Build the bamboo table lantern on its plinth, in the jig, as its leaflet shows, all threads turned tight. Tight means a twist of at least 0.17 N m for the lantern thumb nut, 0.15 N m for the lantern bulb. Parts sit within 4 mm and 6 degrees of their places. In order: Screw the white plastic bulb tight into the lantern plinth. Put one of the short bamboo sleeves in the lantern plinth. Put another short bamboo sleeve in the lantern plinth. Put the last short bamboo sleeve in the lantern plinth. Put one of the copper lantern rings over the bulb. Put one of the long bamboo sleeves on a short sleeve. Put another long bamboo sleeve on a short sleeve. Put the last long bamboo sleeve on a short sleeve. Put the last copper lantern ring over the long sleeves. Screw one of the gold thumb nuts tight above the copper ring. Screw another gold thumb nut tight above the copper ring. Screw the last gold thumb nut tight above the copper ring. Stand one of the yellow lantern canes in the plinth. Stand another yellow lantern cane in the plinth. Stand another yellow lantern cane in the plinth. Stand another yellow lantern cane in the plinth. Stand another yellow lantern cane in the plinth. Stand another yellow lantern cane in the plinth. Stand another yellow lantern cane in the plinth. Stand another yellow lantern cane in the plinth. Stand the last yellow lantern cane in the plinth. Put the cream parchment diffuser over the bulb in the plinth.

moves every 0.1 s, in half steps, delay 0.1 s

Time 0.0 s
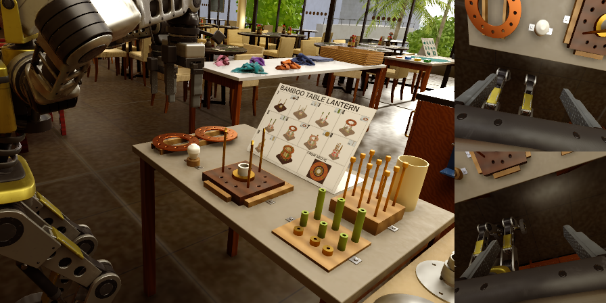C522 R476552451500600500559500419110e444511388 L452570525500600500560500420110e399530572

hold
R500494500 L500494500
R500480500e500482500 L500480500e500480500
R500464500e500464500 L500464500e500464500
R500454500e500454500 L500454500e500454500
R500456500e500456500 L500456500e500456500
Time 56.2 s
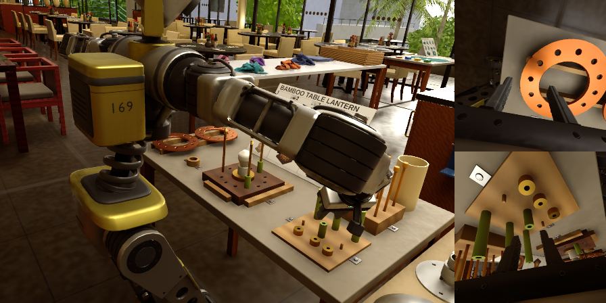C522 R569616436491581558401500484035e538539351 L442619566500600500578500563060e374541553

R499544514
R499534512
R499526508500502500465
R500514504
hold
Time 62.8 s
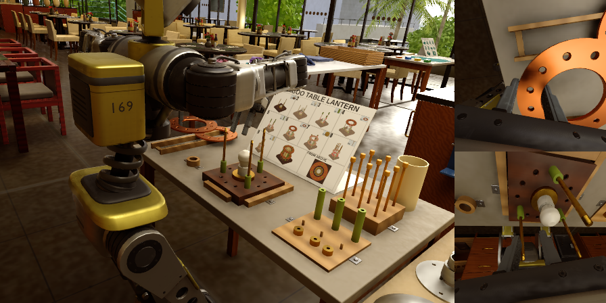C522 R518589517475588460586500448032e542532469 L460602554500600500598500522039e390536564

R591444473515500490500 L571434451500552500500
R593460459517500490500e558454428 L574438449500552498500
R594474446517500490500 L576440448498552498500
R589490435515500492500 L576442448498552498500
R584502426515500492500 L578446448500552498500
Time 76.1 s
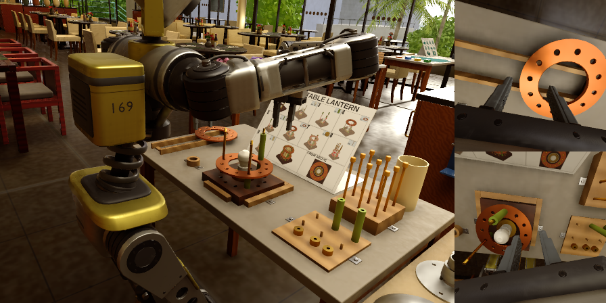C522 R549582496500600500586500448032e565518426 L481618598500600500578500563061e418539574

R558514412
R557518414
R557520414
R557524414498500500503
R557526414
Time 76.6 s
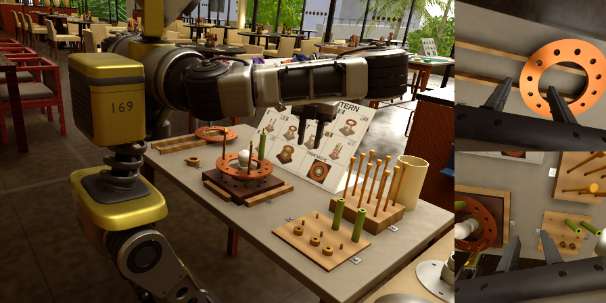C522 R564586472500600500586500448038e567524400 L481618598500600500578500563061e418539574

R557530415e484518420
R555532417e480516423
R552538423500500500500
R547544431
R533548449
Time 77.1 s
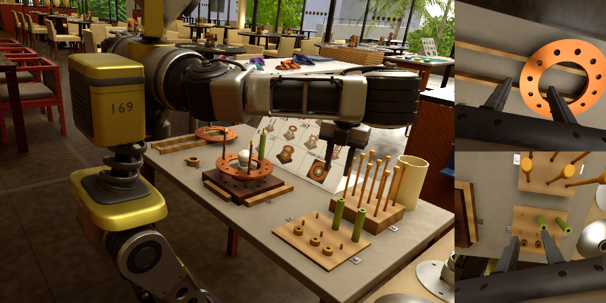C522 R578596451500600501586500449038e562530381 L481618598500600500578500563061e418539574

R517548476
R505534494
R500516500
hold
hold
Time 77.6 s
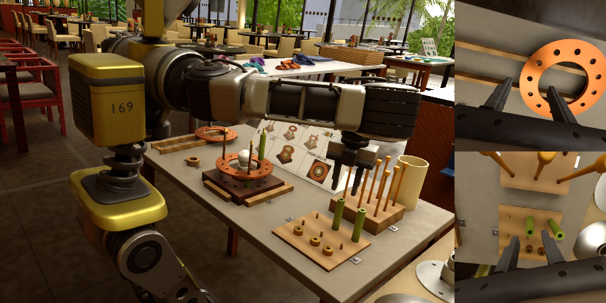C522 R580603448500600500586500449038e562532380 L481618598500600500578500563061e418539574

hold
R500518500
R500538502
R500548502
R500544500
R500534498
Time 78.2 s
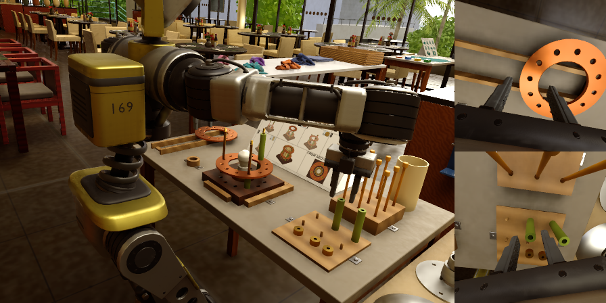C522 R580611448500600500586500449038e563535381 L481618598500600500578500563061e418539574

R500524500
R500514500
hold
R500500500
R500500500500500500462
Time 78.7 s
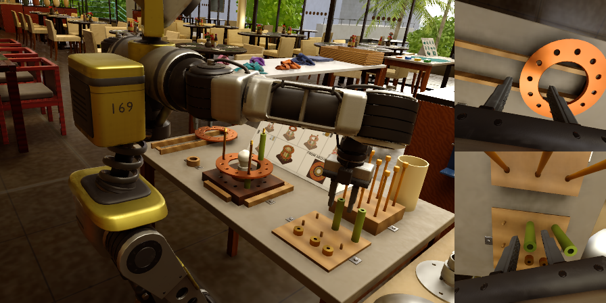C522 R580616448500600500586500449038e563536382 L481618598500600500578500563061e418539574

hold
hold
hold
R500496500
R500474500e498486498
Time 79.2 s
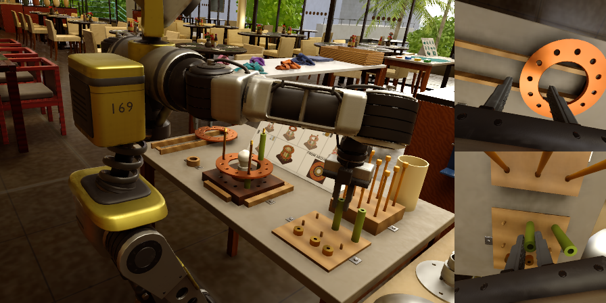C522 R580616448500600500586500449017e563536382 L481618598500600500578500563061e418539574

R498448502
R489430509
R478424516
R459422528
R444422538
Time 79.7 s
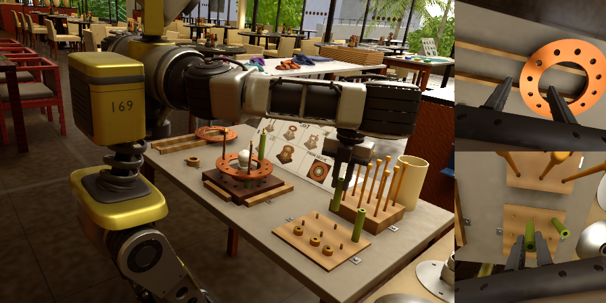C522 R575598451500600501586500449017e562530381 L481618598500600500578500563061e418538574

R433426547e510468535
R428432551500500502500e511462545
R428436551e511464549
R426436551e509460553
R424440552
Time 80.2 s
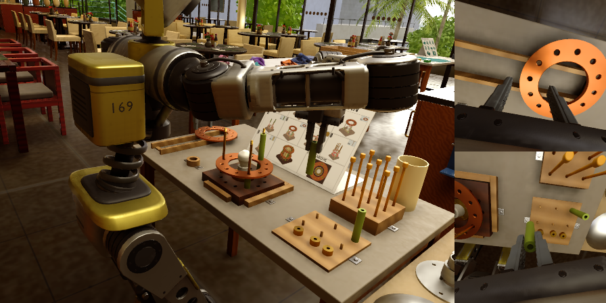C522 R559581463500600500586500448017e564523390 L481618598500600500578500563061e418539574

R422442554
R422444554
R422448554
R420452556e487456581
R420458558e479454582
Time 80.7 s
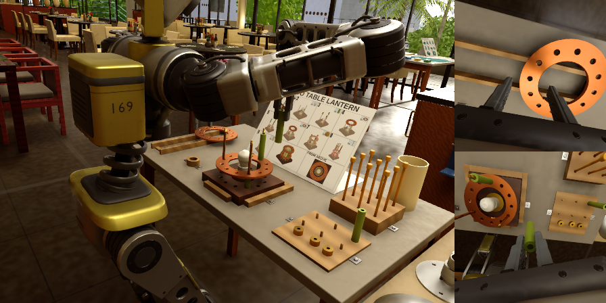C522 R535564479500600500586500448017e564509413 L481618598500600500578500563061e418539574

R428474551e478464574
R443492540
R467514523
R487528509
R498522502
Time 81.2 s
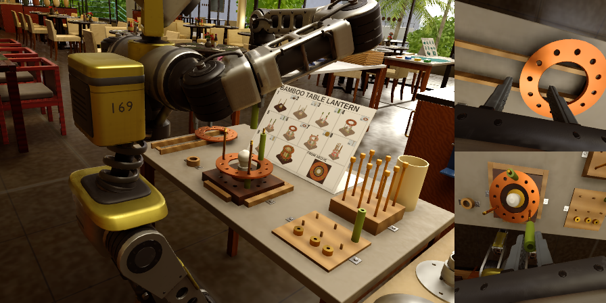C522 R523564488500600500586500448017e561505426 L481618598500600500578500563061e418539574

hold
hold
hold
R502520500
R502536500
R500538500
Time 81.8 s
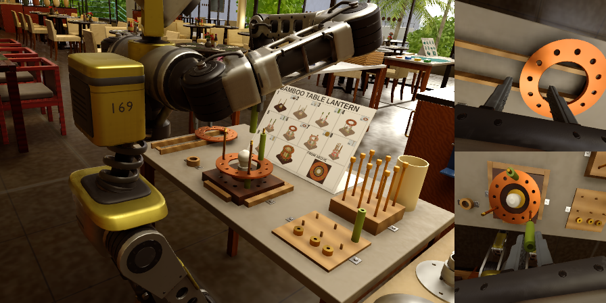C522 R523568488500600500586500448017e562508427 L481618598500600500578500563061e418539574

R498532500
R500538500
R500550500e503516510
R500566500
R500576500
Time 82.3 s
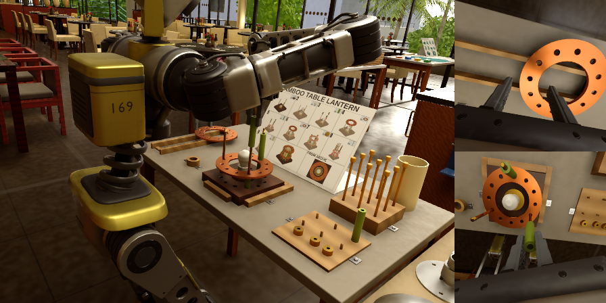C522 R523579488500600500586500448017e563513429 L481618598500600500578500563061e418539574

R500578500
R500572500
R500554500500500498500
R500534500
R500516498
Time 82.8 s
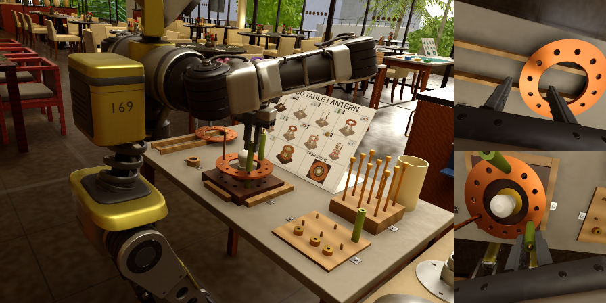C522 R523597488500600500586500448017e564521433 L481618598500600500578500563061e418539574

hold
R500500500
hold
R500500500500500500515
hold
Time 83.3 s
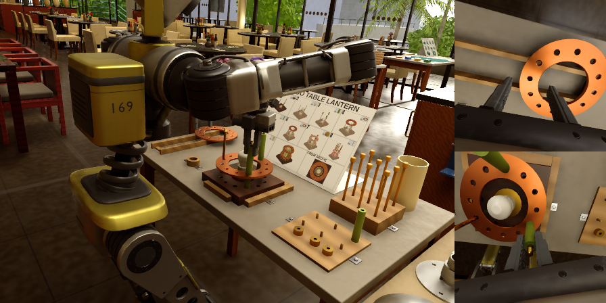C522 R523599488501600500586500448031e564522433 L481618598500600500578500563061e418539574

hold
hold
R500496500
R500474500
R500452500e495468491
R500440500
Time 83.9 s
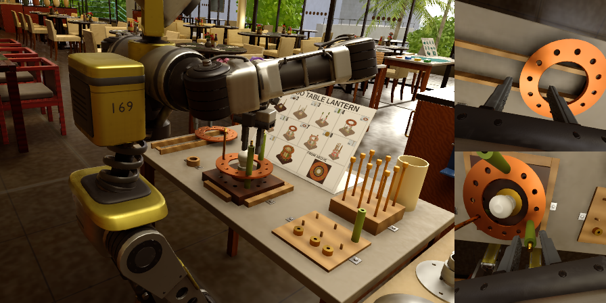C522 R523593488501600500586500448032e564519432 L481618598500600500578500563061e418539574

R504438496
R524448480500502500500
R548462463498506502500
R568478447498510502500
R581492440500512500500
